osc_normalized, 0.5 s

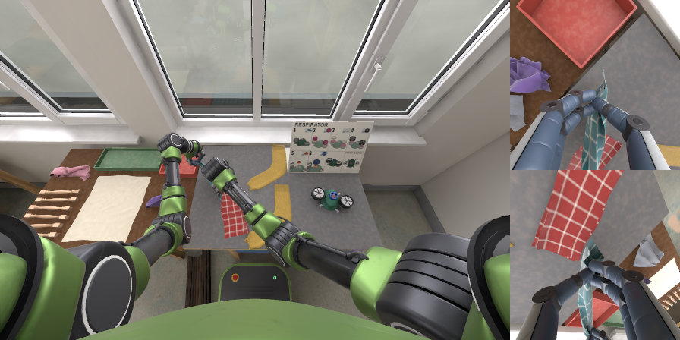R 496 170 902, -5 32 -95, -70 66 26, 0, tips 0 -11 143, 12 0 145, -12 -2 145. L 655 303 903, 12 7 -99, 63 -78 2, 0, tips 0 4 144, 12 -7 146, -12 -5 146. Base. Head 0 57. Camera 104 2 1682, 54 0 -84, 0 -100 0

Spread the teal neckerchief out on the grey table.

[0.484, -0.185, 0.002, -0.244, -0.321, 0.358, 0.99, 0.000, 0.000, 0.000, 0.000, 0.000, 0.000, 0.000, 0.000, 0.000, 0.204, 0.036, -0.005, -0.172, -0.192, 0.414, 1.00, 0.000, 0.000, 0.000, 0.000, 0.000, 0.000, 0.000, 0.000, 0.000, 0.000, 0.000, 0.000, 0.000, 0.000]
